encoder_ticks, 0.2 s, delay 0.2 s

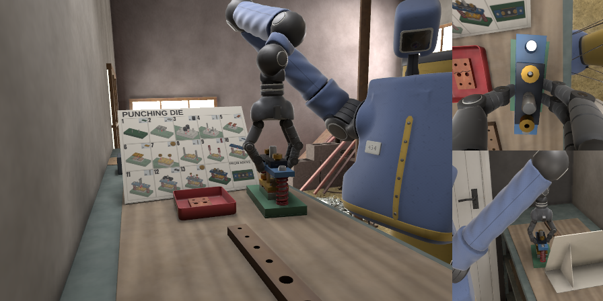R joints 141 23 -115 124 -62 37 28, 559 -33 117, -1 -2 -100, -95 32 1, 42, tips 0 -32 176, 15 32 178, -15 32 178. Torso joints 457. Camera 1019 638 281, -43 -89 -15, -90 44 -3
3652,2311,739,3461,1339,2474,2365,42,0,-32,176,15,32,178,-15,32,178,457

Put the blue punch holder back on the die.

3650,2311,739,3461,1339,2472,2365,45,0,-34,176,15,35,178,-15,35,178,457
